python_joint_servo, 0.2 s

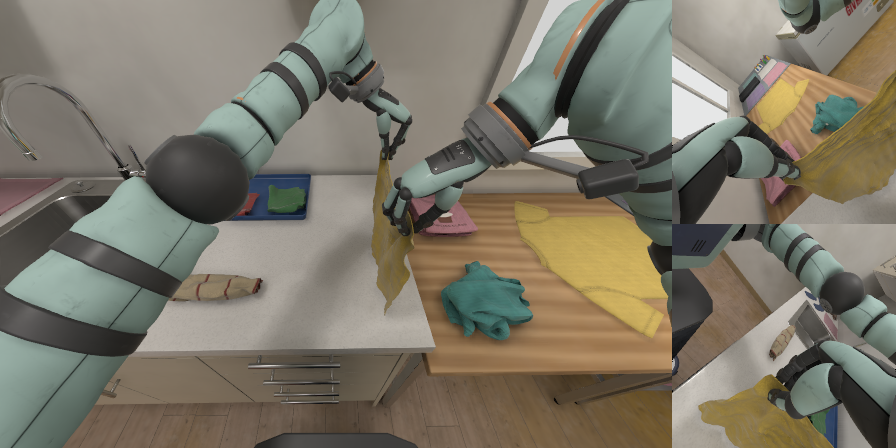R joints 80 60 -27 121 143 -104 24, 368 -104 1160, 10 -1 -99, 0 100 -1, 1, tips 14 35 103, 18 47 104, 3 49 104. L joints 111 10 -36 27 126 -108 -11, 568 -105 1166, 0 0 -100, 1 100 0, 0, tips 13 -36 106, 14 -44 106, 3 -37 104. Torso joints 234. Base. Head 0 35. Camera 153 -3 1365, 73 0 -68, 0 -100 0
right.servo_j([1.399, 1.043, -0.463, 2.112, 2.497, -1.821, 0.427])
right.gripper.move(0.001)
right.move_thumb(0.014, 0.035, 0.103)
right.move_index(0.018, 0.047, 0.104)
right.move_middle(0.003, 0.049, 0.104)
left.servo_j([1.935, 0.167, -0.635, 0.480, 2.199, -1.893, -0.199])
left.gripper.move(0.000)
left.move_thumb(0.013, -0.036, 0.106)
left.move_index(0.014, -0.044, 0.106)
left.move_middle(0.003, -0.037, 0.104)
torso.move(0.234)
base.move(0.000, 0.000, 0.000)
head.move(0.000, 0.611)

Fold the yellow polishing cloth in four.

right.servo_j([1.396, 1.028, -0.486, 2.125, 2.467, -1.817, 0.436])
right.gripper.move(0.000)
right.move_thumb(0.014, 0.040, 0.101)
right.move_index(0.018, 0.043, 0.103)
right.move_middle(0.004, 0.048, 0.104)
left.servo_j([1.860, 0.213, -0.640, 0.624, 2.186, -1.865, -0.160])
left.move_thumb(0.014, -0.055, 0.099)
left.move_index(0.017, -0.031, 0.101)
left.move_middle(0.004, -0.034, 0.103)
